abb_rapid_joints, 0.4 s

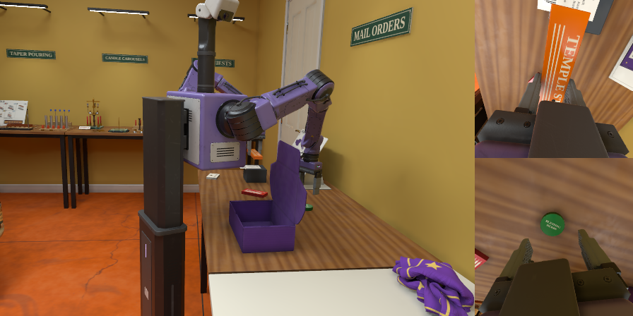R joints 118 5 36 89 -35 -54 64, 508 -62 890, 0 0 -100, 6 -100 0, 81. L joints 146 43 15 108 -39 -65 114, 478 321 981, 0 0 -100, 92 -38 0, 42. Torso joints 786. Base. Camera -516 -1194 1306, 50 84 -19, 86 -50 4
T_ROB_R: MoveAbsJ [117.6,5.0,35.8,89.3,-34.8,-54.1,63.7], vmax, fine, tool0;
T_ROB_R: g_MoveTo 80.9;
T_ROB_L: MoveAbsJ [145.6,42.9,15.4,108.5,-39.4,-64.7,114.1], vmax, fine, tool0;
T_ROB_L: g_MoveTo 41.6;
Set_torso [786.2];
Set_base [0.0,0.0,0.0];

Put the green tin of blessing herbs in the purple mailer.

T_ROB_R: MoveAbsJ [114.6,3.5,34.6,87.5,-36.3,-51.6,63.4], vmax, fine, tool0;
T_ROB_L: MoveAbsJ [145.5,42.8,15.5,108.3,-39.3,-64.8,114.1], vmax, fine, tool0;
T_ROB_L: g_MoveTo 37.1;
